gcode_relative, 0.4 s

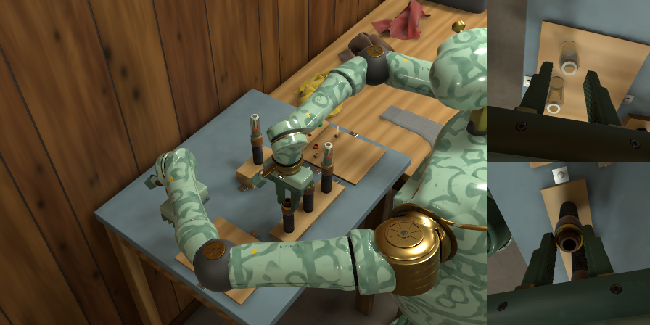R 420 82 112, 1 0 -100, 100 -1 1, 30. L 569 275 90, 0 0 -100, -2 -100 0, 36. Base. Camera -116 784 1097, 50 -52 -69, -77 -63 -8

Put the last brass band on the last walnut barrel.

T1 G91 G1 X0.3 Y0.1 Z-0.3 A0.0 B0.0 C0.0 S39.7
T2 G91 G1 X0.4 Y0.2 Z-10.0
